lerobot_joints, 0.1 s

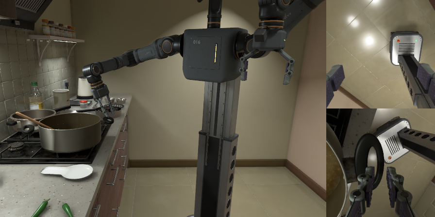R joints -11 76 102 89 -95 -49, 342 -419 176, -27 22 -94, -83 45 34, 19. L joints -1 136 118 132 -70 21, 402 336 413, 0 0 -100, 0 -100 0, 106. Torso joints 907. Camera 1138 512 501, -78 -57 -24, -60 80 2
{"right_j1.pos": -11.2, "right_j2.pos": 75.5, "right_j3.pos": 102.1, "right_j4.pos": 89.1, "right_j5.pos": -95.0, "right_j6.pos": -49.4, "right_grip.pos": 18, "left_j1.pos": -0.7, "left_j2.pos": 135.6, "left_j3.pos": 118.1, "left_j4.pos": 131.7, "left_j5.pos": -69.7, "left_j6.pos": 20.6, "left_grip.pos": 100, "t1.pos": 907.0}

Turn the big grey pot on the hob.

{"right_j1.pos": -12.9, "right_j2.pos": 72.2, "right_j3.pos": 102.5, "right_j4.pos": 85.3, "right_j5.pos": -94.1, "right_j6.pos": -49.2, "right_grip.pos": 18, "left_j1.pos": -0.7, "left_j2.pos": 135.6, "left_j3.pos": 118.1, "left_j4.pos": 131.7, "left_j5.pos": -69.7, "left_j6.pos": 20.6, "left_grip.pos": 100, "t1.pos": 907.1}
